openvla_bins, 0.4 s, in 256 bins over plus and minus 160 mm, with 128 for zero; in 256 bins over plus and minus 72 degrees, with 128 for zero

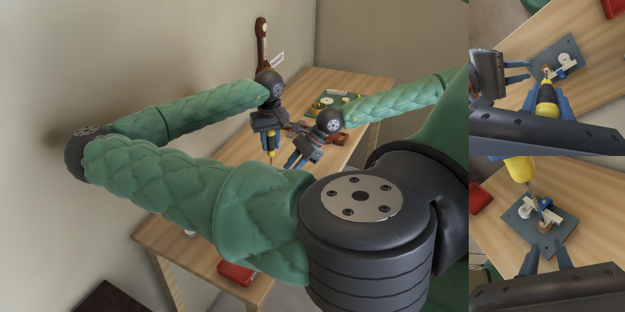R 190 45 1181, -56 76 34, -29 -56 77, 30. L 115 -34 1094, 10 79 61, -98 19 -9, 29. Camera 848, -10 -79 -61

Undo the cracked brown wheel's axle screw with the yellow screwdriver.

128 128 128 128 128 128 69 128 130 130 128 130 129 0
